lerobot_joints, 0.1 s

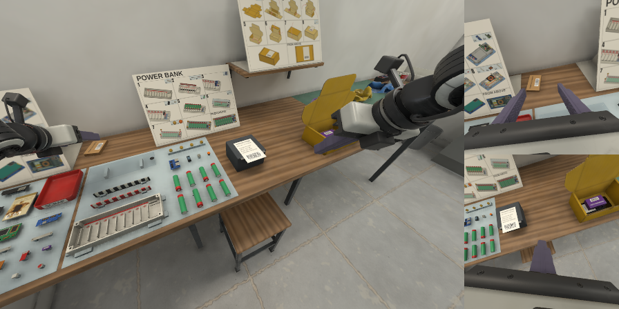R joints 113 68 -95 126 -95 74 62, 472 -239 180, 50 16 -85, 2 -98 -17, 0. L joints 75 84 -78 109 -138 55 62, 573 519 132, 75 30 -59, 37 -93 0, 84. Torso joints 301. Base. Head 0 43. Camera 153 0 455, 73 0 -68, 0 -100 0
{"right_j1.pos": 112.7, "right_j2.pos": 68.5, "right_j3.pos": -95.3, "right_j4.pos": 126.1, "right_j5.pos": -94.5, "right_j6.pos": 74.2, "right_j7.pos": 61.6, "right_grip.pos": 0, "left_j1.pos": 75.1, "left_j2.pos": 84.4, "left_j3.pos": -77.7, "left_j4.pos": 108.9, "left_j5.pos": -137.5, "left_j6.pos": 54.7, "left_j7.pos": 61.7, "left_grip.pos": 66, "t1.pos": 300.5, "forward.pos": 0.0, "left.pos": 0.0, "turn_left.pos": 0.0, "pan.pos": 0.0, "tilt.pos": 43.0}

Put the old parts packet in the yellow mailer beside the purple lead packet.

{"right_j1.pos": 112.4, "right_j2.pos": 68.5, "right_j3.pos": -95.5, "right_j4.pos": 126.2, "right_j5.pos": -94.9, "right_j6.pos": 73.9, "right_j7.pos": 61.7, "right_grip.pos": 0, "left_j1.pos": 74.4, "left_j2.pos": 81.5, "left_j3.pos": -82.0, "left_j4.pos": 99.0, "left_j5.pos": -140.4, "left_j6.pos": 46.6, "left_j7.pos": 62.2, "left_grip.pos": 66, "t1.pos": 302.8, "forward.pos": 0.1, "left.pos": 0.0, "turn_left.pos": 0.0, "pan.pos": -0.1, "tilt.pos": 43.0}
